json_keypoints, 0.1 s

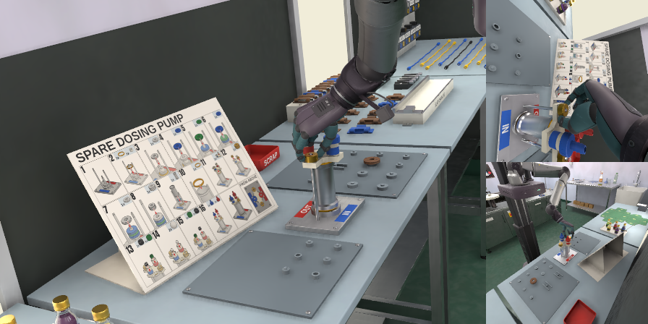R 486 51 964, 38 -34 -86, 66 75 0, 14, tips 15 26 124, 15 67 125, 6 43 74, -10 40 66, -21 39 59. Base. Camera -13 1119 1369, 50 -80 -32, -86 -49 -13
{"arm": {"points": [440.8, 92.1, 1067.4, 475.2, 38.8, 964.2, 497.5, 63.9, 964.1], "thumb": [15.2, 26.5, 124.3], "index": [14.9, 66.7, 125.5], "middle": [6.2, 43.4, 74.0], "ring": [-9.9, 40.4, 65.7], "little": [-21.2, 39.2, 59.4]}, "base": [0.0, 0.0, 0.000]}

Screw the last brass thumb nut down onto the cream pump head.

{"arm": {"points": [436.0, 88.2, 1067.2, 477.7, 43.9, 963.2, 489.9, 59.8, 963.3], "thumb": [16.2, 37.5, 121.3], "index": [16.9, 55.7, 122.5], "middle": [6.2, 43.4, 71.9], "ring": [-9.9, 40.4, 62.7], "little": [-21.3, 39.2, 56.4]}, "base": [-0.1, 0.0, 0.000]}
